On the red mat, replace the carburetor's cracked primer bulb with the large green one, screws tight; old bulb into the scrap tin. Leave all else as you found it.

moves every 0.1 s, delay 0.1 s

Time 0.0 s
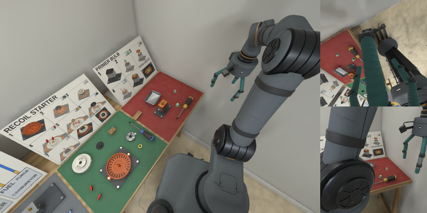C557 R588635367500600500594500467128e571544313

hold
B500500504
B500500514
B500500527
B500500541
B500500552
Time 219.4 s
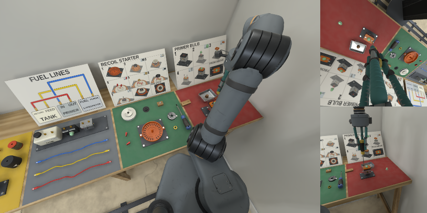C557 R582632368500600500526500404031e556546317

R499499500500440500500
R499499500500440501500
R499500500500440501500
R500500500500441501500
R499500500500441500500e502499499
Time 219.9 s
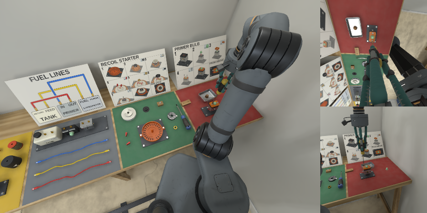C557 R582632368500600500598500482031e559545316

R499500500500440500500
R498500499500440500500
R500500498500440500500
R501500499500440501500
R500500499500440501500
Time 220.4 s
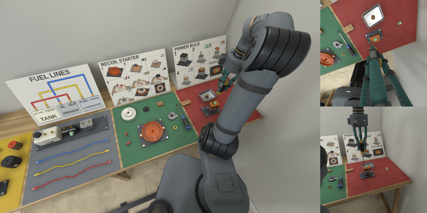C557 R582632368500600500559500581031e562544314

R500501499500441500500
R500504499501445500500
R500508499500456500500
R500506499500492500500
R500503501500529500500
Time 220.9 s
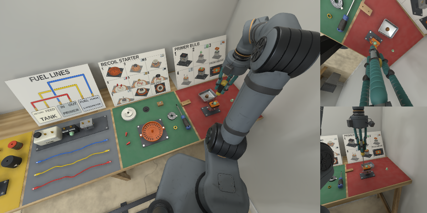C557 R582634367500600501494499600031e565543314

R499502501500550500500e490502504
R499502502500558500500
R499502502500561500500
R500502501500561500500
R501502501500561500500
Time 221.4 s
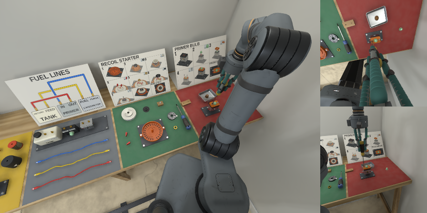C557 R582634368500600500577500563031e560544315

R501502501500562500500
R501502501500562500500
R501502501500562500500
R501502501500561500500
R501502500500561500500
